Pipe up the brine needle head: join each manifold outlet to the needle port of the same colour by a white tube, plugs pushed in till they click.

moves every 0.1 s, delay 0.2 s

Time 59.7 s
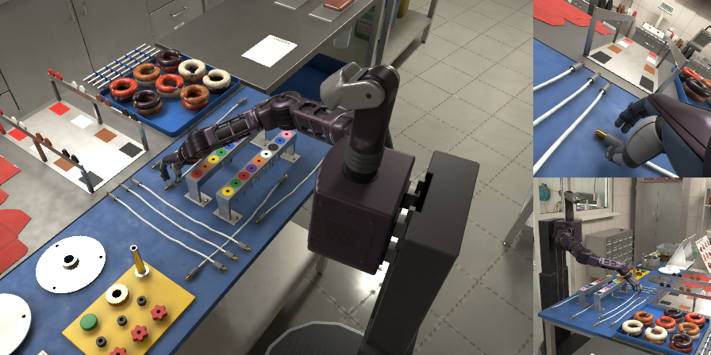C546 R427763496485597481421500561028t513519605i520560606m505560605r492534556l482533550e515699501

hold
hold
Rt500506500i500494500m500496501
hold
Rt500506500i500494500m500496501
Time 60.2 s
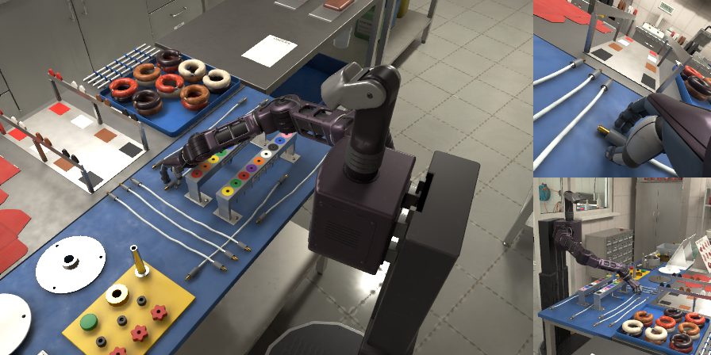C546 R427765496484597481421499562027t513520605i520560606m505559605r492534556l482533550e515700501

Rt500505500i500494500m500495500
Rt500505500i500494500m500495500
Rm500495500
Rt500500499i500499499m500495500
Rm500495500
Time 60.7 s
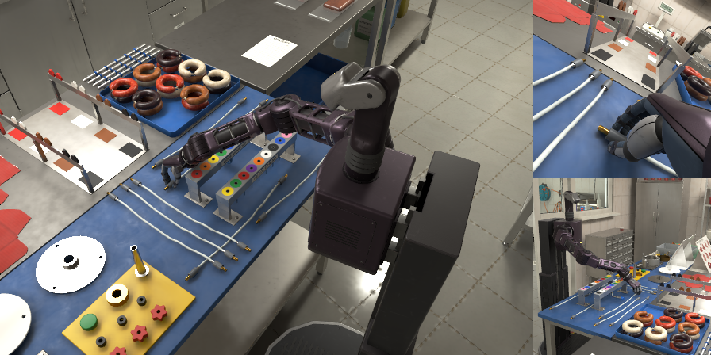C546 R426765496484597481421499561013t513527605i520552606m506553605r492534556l482533550e515700501

Rt501512497i499492498m499497499r500500499l500500499
Rt502523492i498488496m499495497r500500497l500500498
Rt503530488i497485495m499491495l501500498
Rt503528488m499490495l501500498
Rr500500498l501500498
